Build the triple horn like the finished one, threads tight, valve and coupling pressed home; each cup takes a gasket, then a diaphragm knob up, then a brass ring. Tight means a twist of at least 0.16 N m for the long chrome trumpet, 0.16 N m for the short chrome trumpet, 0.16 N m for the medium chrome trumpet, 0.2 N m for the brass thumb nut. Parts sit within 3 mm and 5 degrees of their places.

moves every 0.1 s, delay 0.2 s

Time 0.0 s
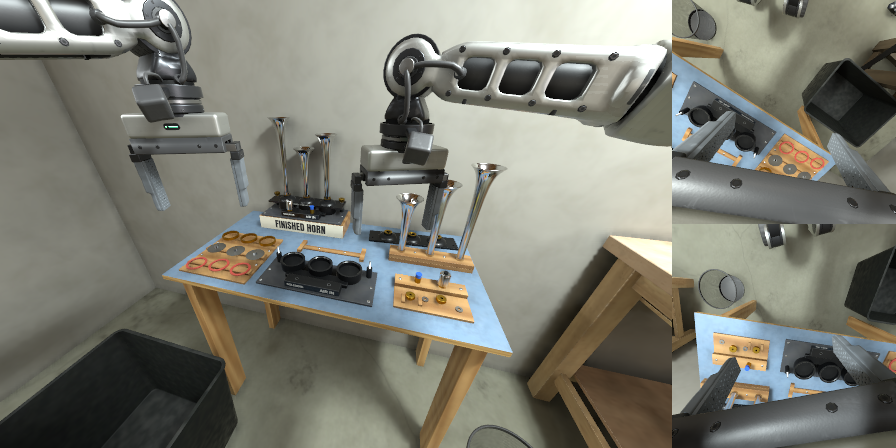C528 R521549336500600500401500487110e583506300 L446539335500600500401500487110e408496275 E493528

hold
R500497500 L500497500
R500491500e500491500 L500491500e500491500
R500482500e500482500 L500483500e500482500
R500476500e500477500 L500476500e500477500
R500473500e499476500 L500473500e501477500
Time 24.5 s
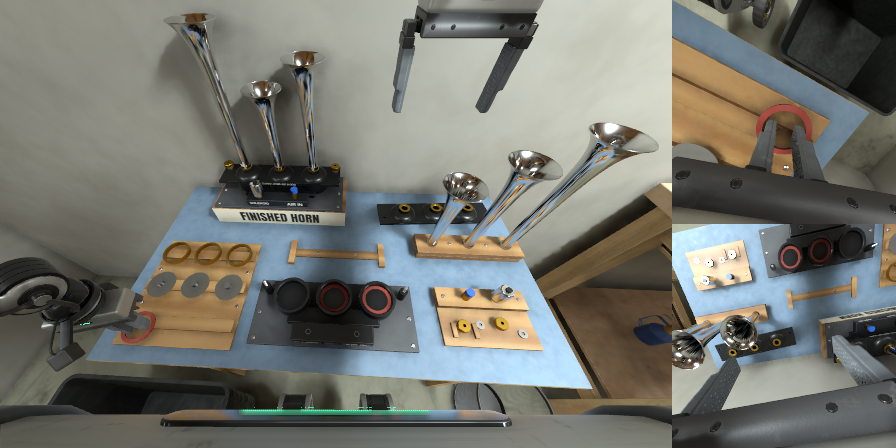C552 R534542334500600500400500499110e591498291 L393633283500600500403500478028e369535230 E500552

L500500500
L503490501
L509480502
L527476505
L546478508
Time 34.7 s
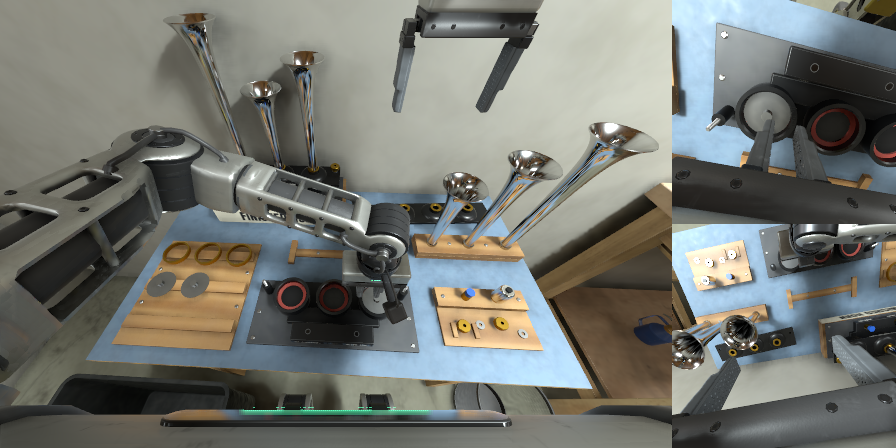C552 R534542334500600500400500499110e591498291 L512620298500600500400500504024e445549308 E500552

L439490506
L438491505
L438493506
L438495506
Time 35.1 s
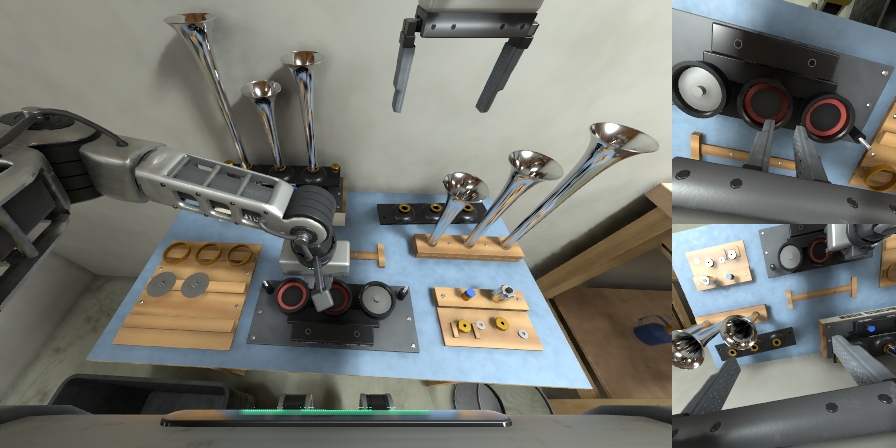C552 R534542334500600500400500499110e591498291 L487615300500600500400500504024e420543306 E500552

L438498506e446487463
L438501506
L438504507
L438506507
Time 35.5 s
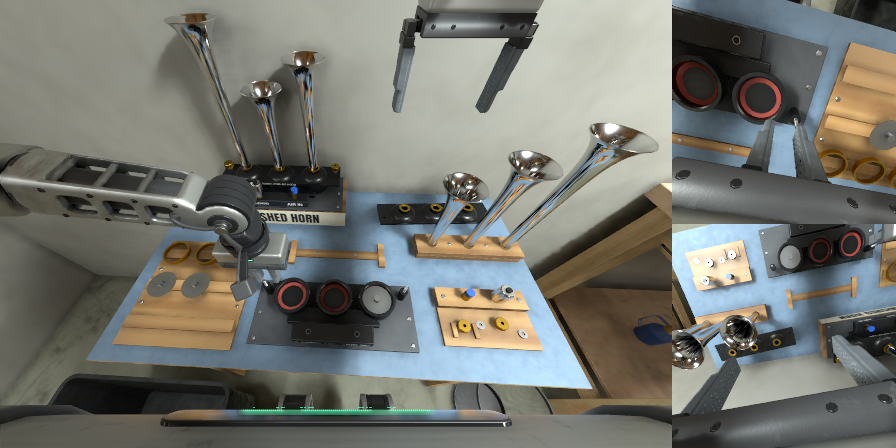C552 R534542334500600500400500499110e591498291 L460613302500600500400500504024e395538292 E500552

L439509506
L440511506
L442513506
L449513505
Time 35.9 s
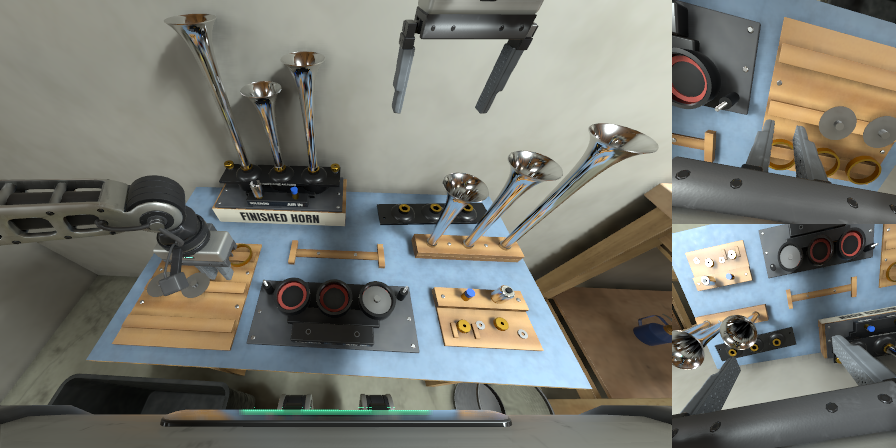C552 R534542334500600500400500499110e591498291 L434616305500600500400500504024e378536272 E500552

L461511504
L476507502
L490503501
hold
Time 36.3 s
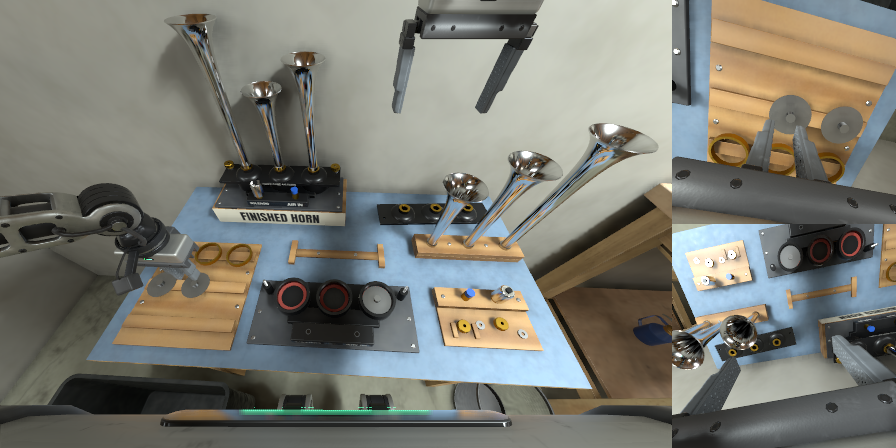C552 R534542334500600500400500499110e591498291 L415621307500600500400500504024e372536258 E500552

hold
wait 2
L501512500
L501523500
L501527500
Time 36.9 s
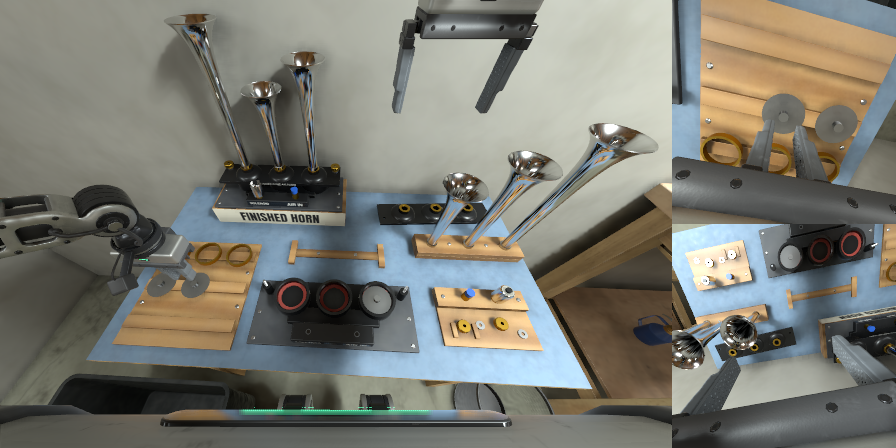C552 R534542334500600500400500499110e591498291 L414621307500600500400500504024e372537256 E500552

L500522500e504503511
L500513500
hold
hold
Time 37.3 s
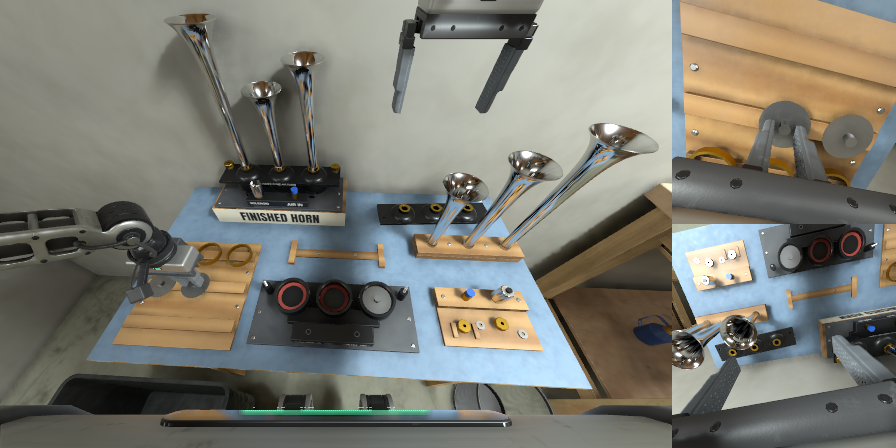C552 R534542334500600500400500499110e591498291 L414631307500600499400500504024e373539261 E500552

L500500500
L500500500500500500484
hold
hold
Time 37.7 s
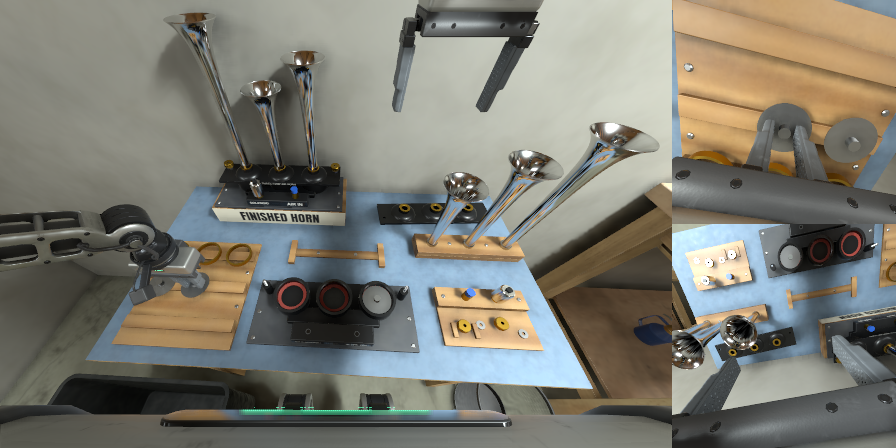C552 R534542334500600500400500499110e591498291 L414632307500600500400500504024e373538261 E500552

hold
L501498500
L503489500500500500495
L508479499
L526475497
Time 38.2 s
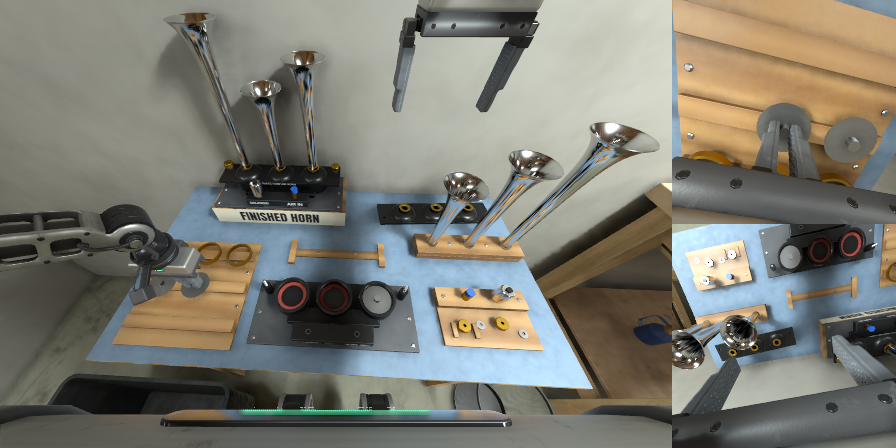C552 R534542334500600500400500499110e591498291 L414632307500600500400500504013e373538261 E500552

L545475495
L556476495
L559477494
L560481493e526496544
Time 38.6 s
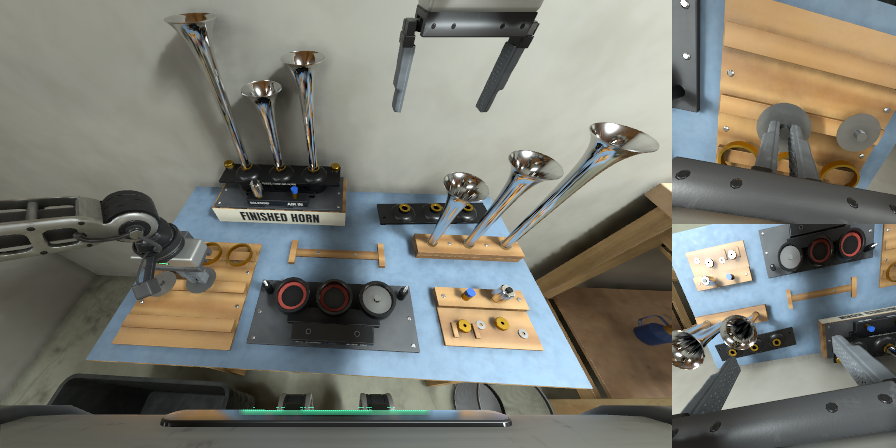C551 R534542334500600500400500499110e591498291 L424622306500600500400500504013e374537264 E500552

L561486494
L562492494
L563499492
L563504492
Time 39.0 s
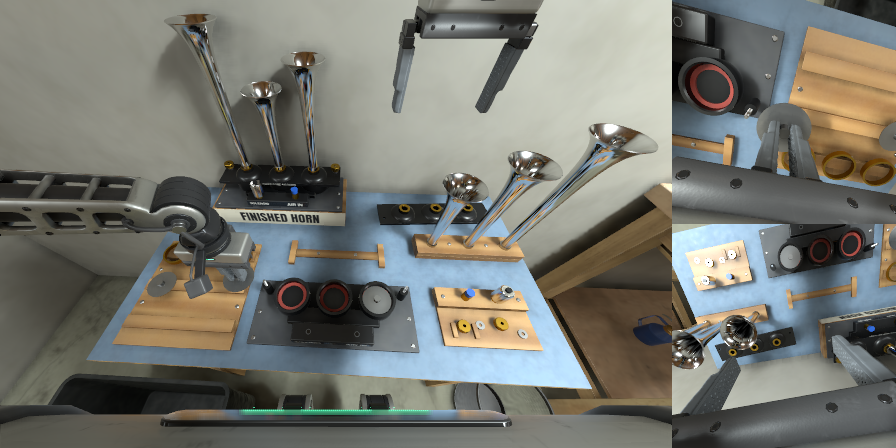C551 R534542334500600500400500499110e591498291 L450614304499600500400499504013e385536282 E500552

L563509493e558512537
L561512493
L556514493
L545512494
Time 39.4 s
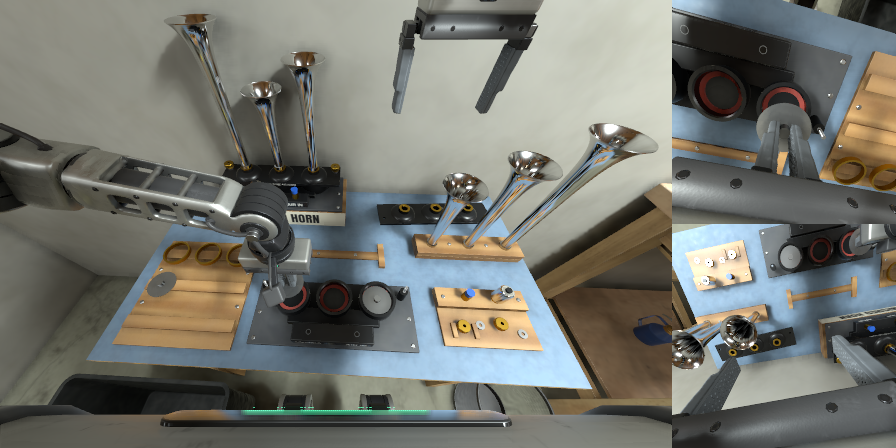C552 R534542334500600500400500499110e591498291 L476615301499600500400499504013e407541300 E500552

L532510496
L517506498
hold
hold
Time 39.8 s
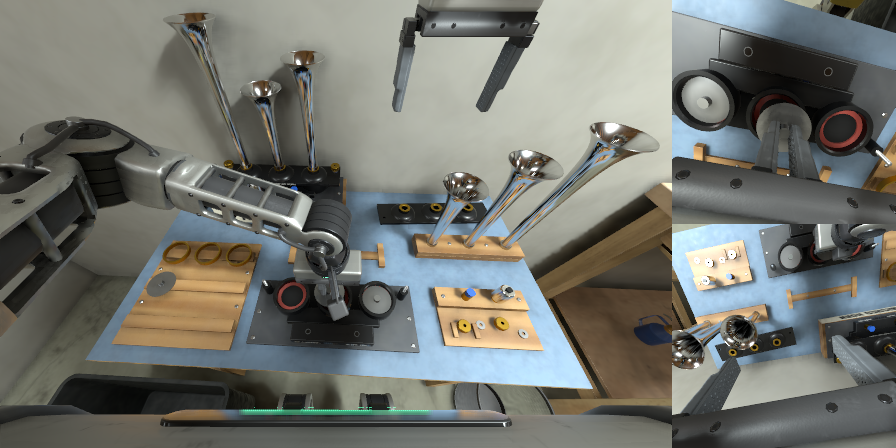C552 R534542334500600500400500499110e591498291 L496620298499600500400499504013e427546307 E500552

hold
hold
L499508500
L499516500
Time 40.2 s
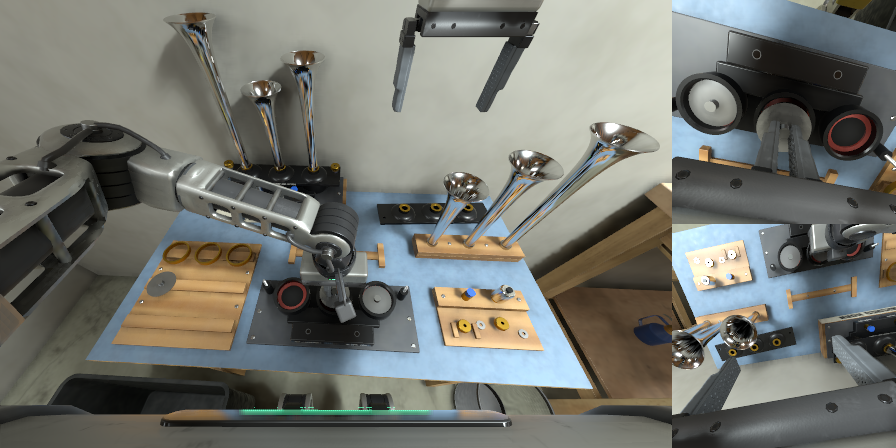C552 R534542334500600500400500499110e591498291 L497621298500600500400500504013e428547307 E500552

L499518500
L500515500
L500508500
hold
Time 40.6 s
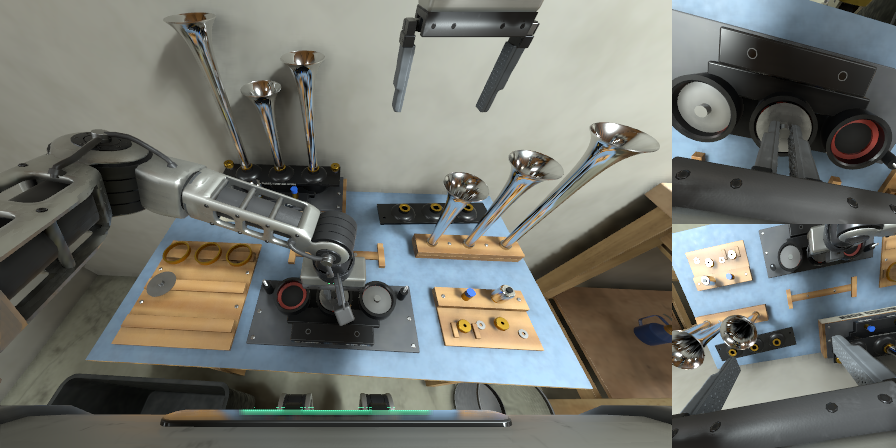C552 R534542334500600500400500499110e591498291 L497626298500600500400500504013e429550307 E500552

L500500500
hold
L500500500500500500511
hold
hold
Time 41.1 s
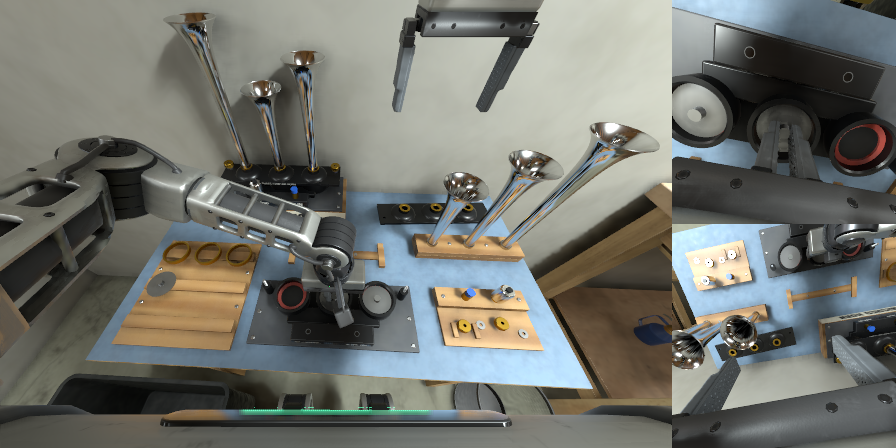C552 R534542334500600500400500499110e591498291 L497628298500600500400500504013e429551306 E500552

hold
L500498500
L500489500
L496479500
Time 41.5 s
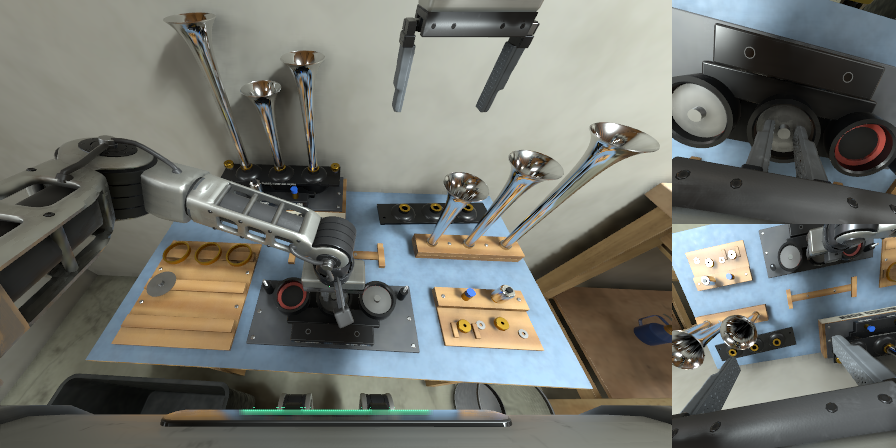C552 R534542334500600500400500499110e591498291 L497628298500600500400500504024e429551306 E500552

L479477501500499500500
L461479502500497500500
L447483502500496500500
L442487502500496500500
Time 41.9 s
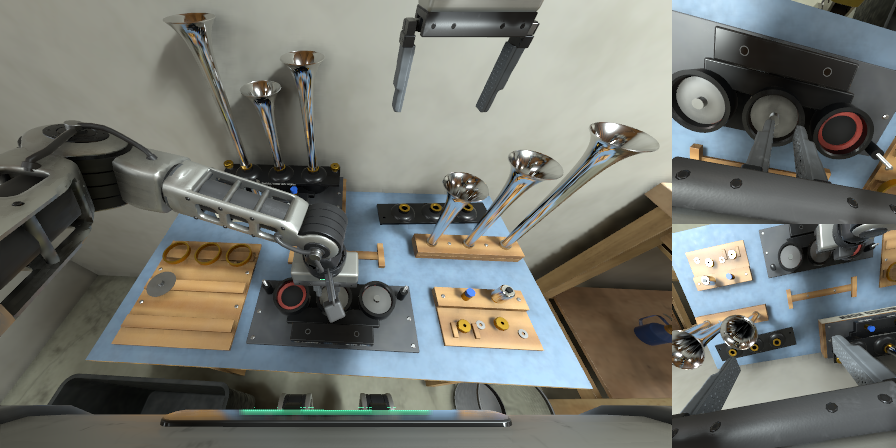C552 R534542334500600500400500499110e591498291 L491620298500600500400500503024e424547306 E500552

L441489502500496500500
L440490502500496501500
L440492503500496501500
L440495504500495500500
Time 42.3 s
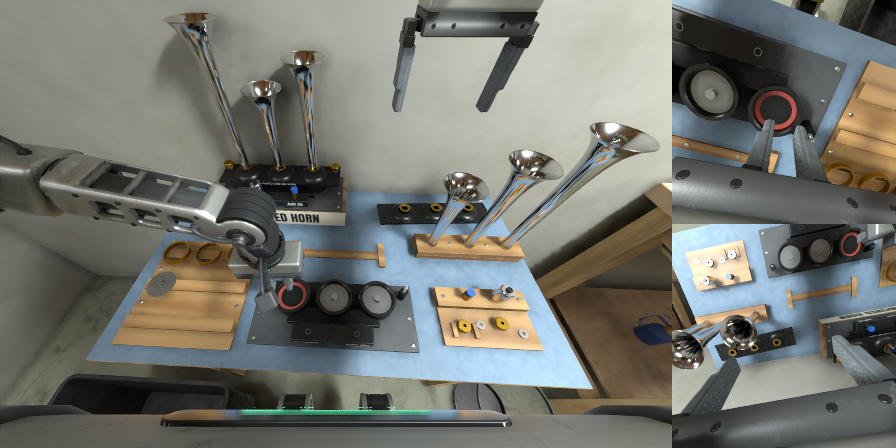C552 R534542334500600500400500499110e591498291 L467614299501600500400501497024e401540296 E500552

L440498505499495500500e458489448
L439501506500496501500
L440504507500496501500
L440506507500495501500
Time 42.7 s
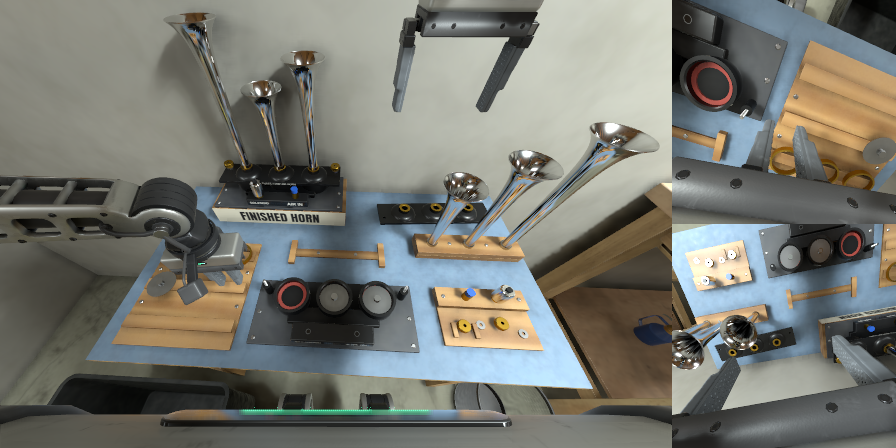C552 R534542334500600500400500499110e591498291 L442613301501600500400501490024e380535276 E500552

L440508508500495501500
L441510509500496500500
L443512509500496500500
L446512509500496501500
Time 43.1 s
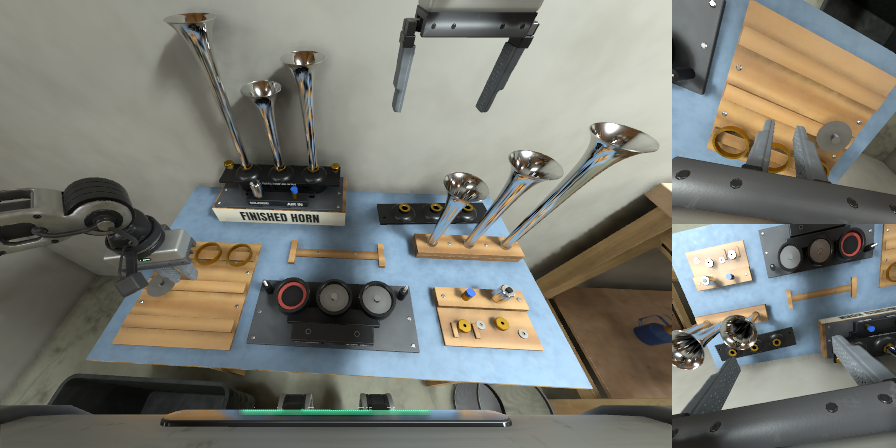C552 R534542334500600500400500499110e591498291 L416615304500600500401500483024e371535255 E500552

L457511507500497501500
L470508505500498500500
L485504503
L495501501
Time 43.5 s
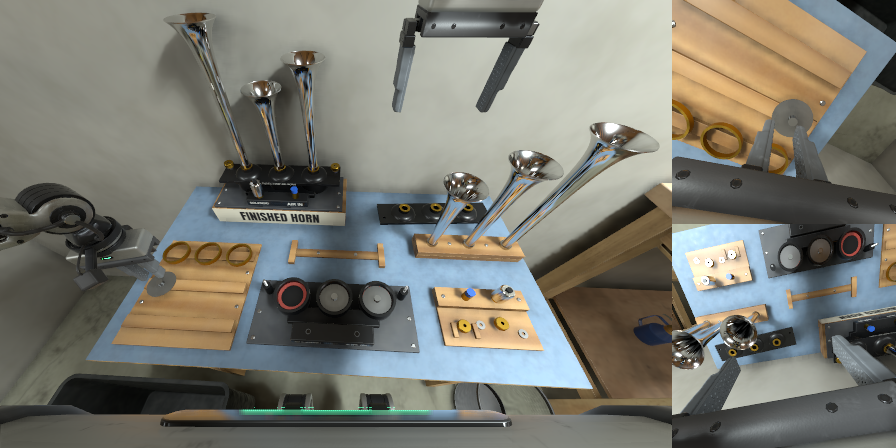C552 R534542334500600500400500499110e591498291 L396620307500600500402500479024e369535246 E500552

hold
hold
hold
L501512501
L501523501
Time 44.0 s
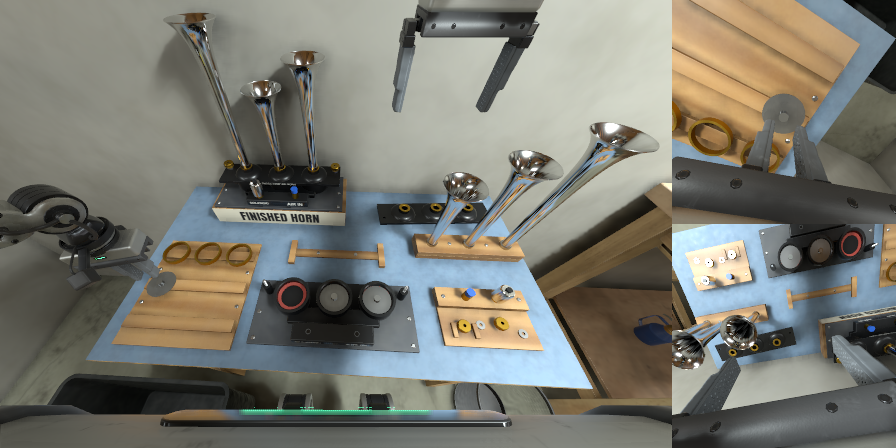C552 R534542334500600500400500499110e591498291 L393621307500600500402500478024e369536246 E500552

L500527500
L500523500
L500514500
hold
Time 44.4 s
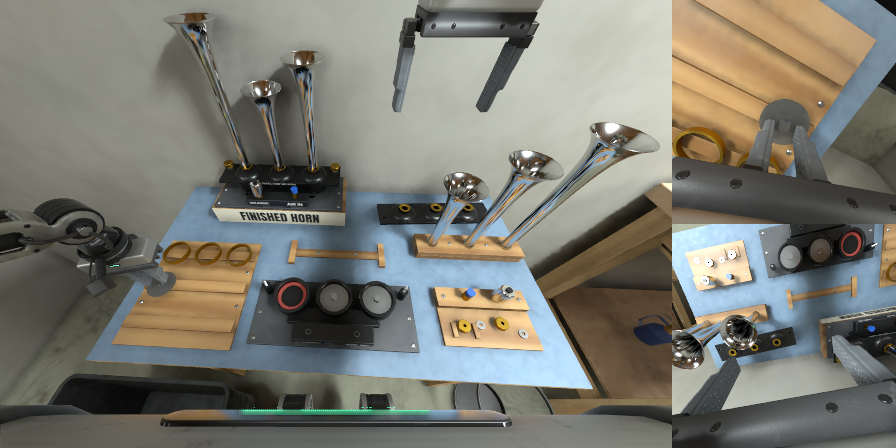C552 R534542334500600500400500499110e591498291 L393630307500600500402500478024e370537249 E500552

hold
Le500497502
hold
hold
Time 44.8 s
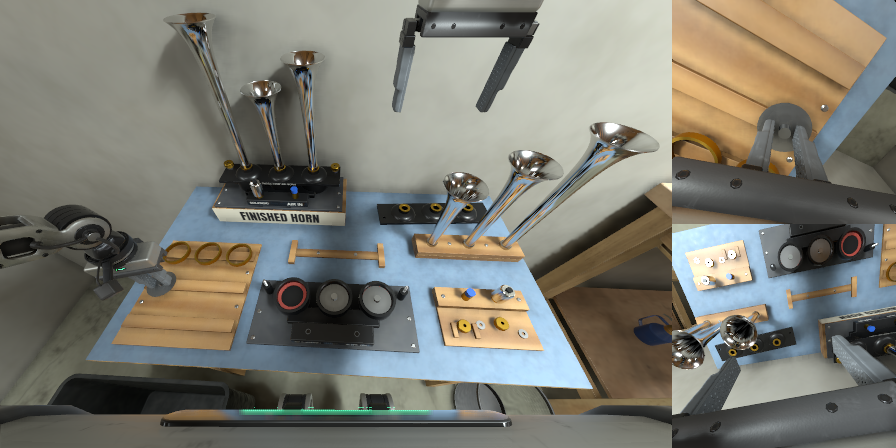C552 R534542334500600500400500499110e591498291 L393632307500600500402500478024e370538251 E500552

hold
L500500500500500500485
hold
hold
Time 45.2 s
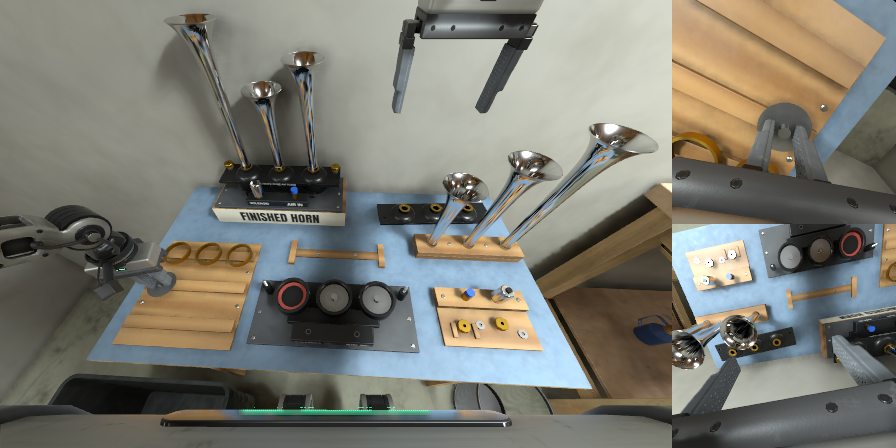C552 R534542334500600500400500499110e591498291 L393632307500600500402500478024e370537252 E500552

hold
L501498500500500500495
L503489499
L508479499
L527476497
L546477495
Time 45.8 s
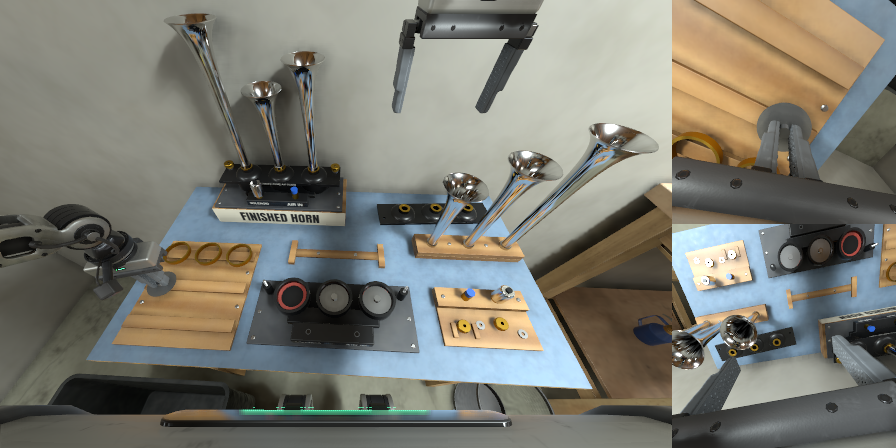C552 R534542334500600500400500499110e591498291 L394631307500600500402500478013e370537251 E500552

L557479494
L560481493
L561484492e510497534
L561487493e517497543
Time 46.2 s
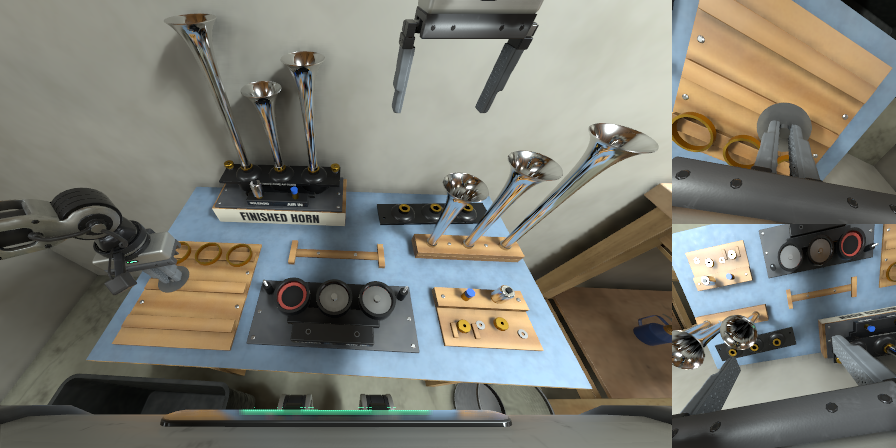C552 R534542334500600500400500499110e591498291 L410621305500600500402500478013e371536253 E500552

L562490493e522498548
L563494493
L563496494
L563498494
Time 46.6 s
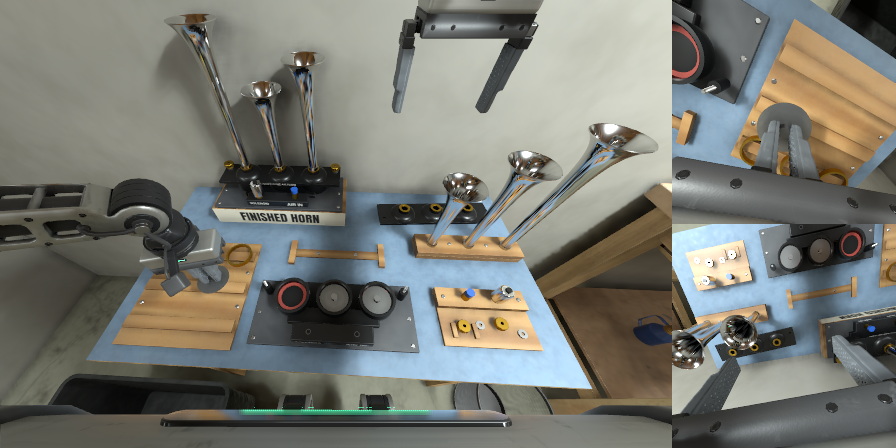C552 R534542334500600500400500499110e591498291 L436615302500600500402500478013e377535270 E500552

L561502493
L556508494
L538516496
L519521498e522512512
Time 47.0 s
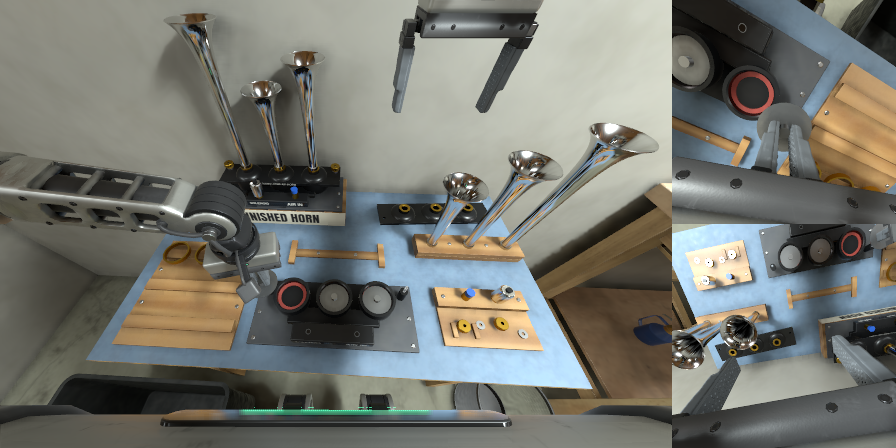C552 R534542334500600500400500499110e591498291 L463614300500600500402500478013e394538292 E500552

L505515499
hold
hold
hold
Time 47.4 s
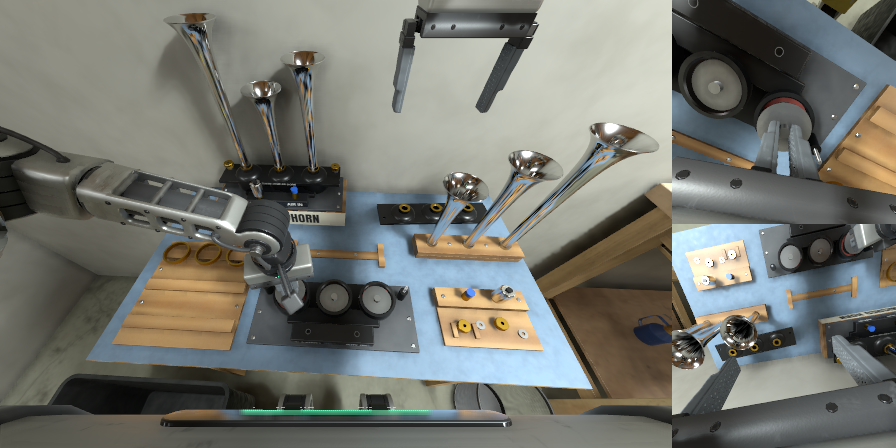C552 R534542334500600500400500499110e591498291 L474621299500600500402500478013e405543299 E500552

L500509501
L500517502
L499519501
L499515500
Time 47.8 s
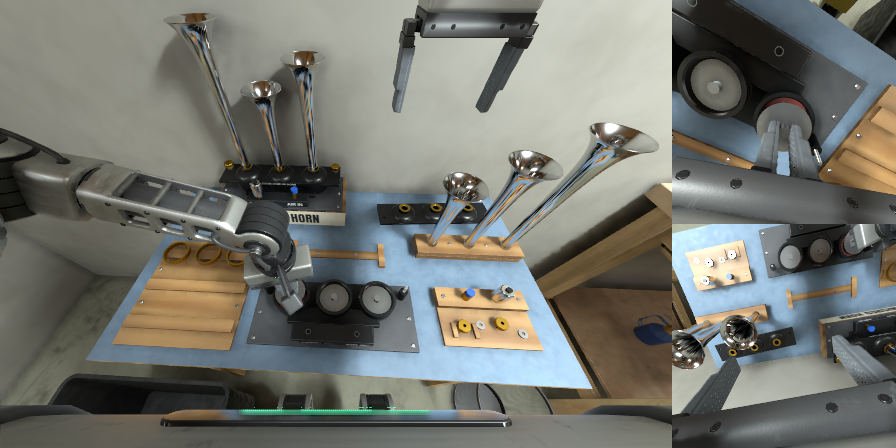C552 R534542334500600500400500499110e591498291 L473622299500600500402500478013e405544299 E500552

L500508500
hold
L500501500
hold
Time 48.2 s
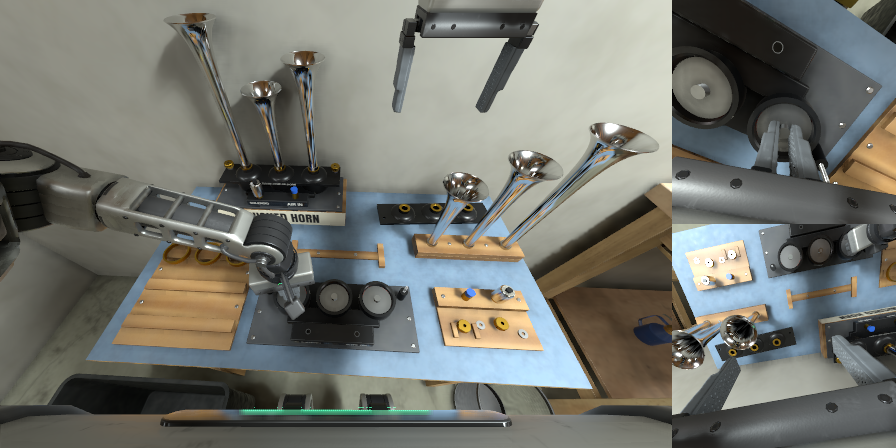C552 R534542334500600500400500499110e591498291 L473628299500600500402500478013e406547298 E500552

L500501500500500500511
hold
hold
hold
L500498500
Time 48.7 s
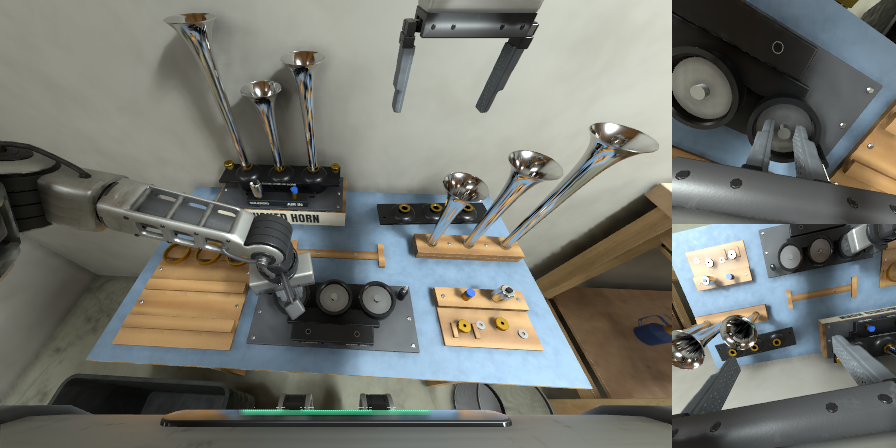C552 R534542334500600500400500499110e591498291 L473629299500600500402500478024e406548298 E500552

L500489500
L498478501
L491468507500502500500
L481464515500504501500
